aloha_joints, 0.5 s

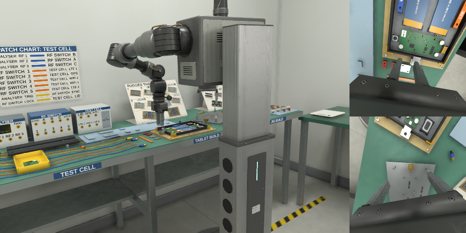R joints 98 34 -119 107 -65 -1 -152, 492 -258 142, 0 0 -100, 72 69 0, 100. L joints 85 16 -114 107 -66 -12 -87, 436 122 73, 1 0 -100, -100 -6 0, 31. Torso joints 812. Base. Camera -914 798 434, 85 -49 -21, -50 -86 -4
[1.487, 0.278, -1.997, 1.874, -1.158, -0.213, -1.511, 0.28, 1.705, 0.587, -2.071, 1.869, -1.136, -0.015, -2.654, 0.91, 0.812, 0.000, 0.000, 0.000]

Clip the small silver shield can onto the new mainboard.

[1.406, 0.405, -2.054, 2.048, -1.135, -0.381, -1.484, 0.28, 1.704, 0.587, -2.071, 1.867, -1.135, -0.015, -2.656, 0.91, 0.812, 0.000, 0.000, 0.000]
